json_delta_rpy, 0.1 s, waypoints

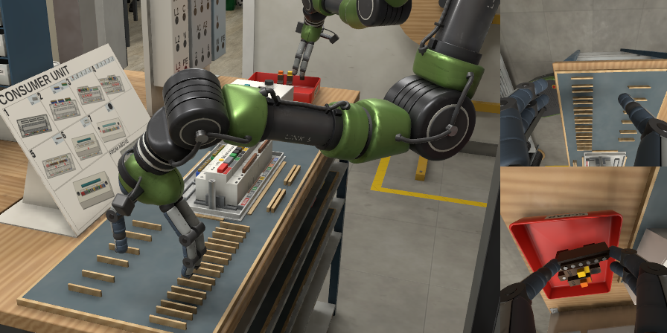R 345 -774 977, 21 3 -98, 16 98 6, 65, tips 0 -40 145, 12 41 149, -12 44 147. L 546 388 1030, -1 -1 -100, 94 -35 0, 96, tips 0 57 145, 12 -56 147, -12 -56 147. Base. Camera 365 1133 1509, 6 -91 -41, -100 -8 1

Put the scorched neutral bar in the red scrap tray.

{"right": {"position": {"x": -1.2, "y": -16.1, "z": -34.5}, "rotation": {"roll": -1.1, "pitch": -2.2, "yaw": -2.6}, "grip": 0.41, "thumb": {"thumb_x": 0.0, "thumb_y": 14.3, "thumb_z": -2.1}, "index": {"index_x": 0.0, "index_y": -24.0, "index_z": -3.6}, "middle": {"middle_x": 0.0, "middle_y": 0.3, "middle_z": 0.0}}, "left": {"position": {"x": 0.0, "y": 0.1, "z": -0.1}, "rotation": {"roll": -0.1, "pitch": 0.0, "yaw": 0.0}, "grip": 0.77, "thumb": {"thumb_x": 0.0, "thumb_y": -0.1, "thumb_z": 0.1}, "index": {"index_x": 0.0, "index_y": 0.3, "index_z": 0.0}, "middle": {"middle_x": 0.0, "middle_y": -0.4, "middle_z": 0.1}}, "base": {"forward": -0.1, "left": 0.3, "turn_left": 0.0}}
